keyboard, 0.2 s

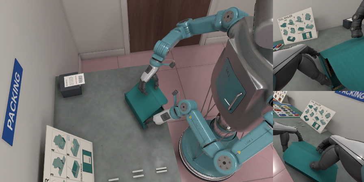R 53 1057 700, 16 94 -30, -88 0 -47, 45, tips 15 16 125, 21 76 125, 4 76 125. L 77 1136 574, -20 91 36, 86 -1 51, 92, tips 16 8 124, 22 -99 126, 4 -98 126. Base. Camera 1211, -2 84 55, 100 2 0

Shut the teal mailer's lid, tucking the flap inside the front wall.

R> d2 f12 w1 k4 j7 L> x15
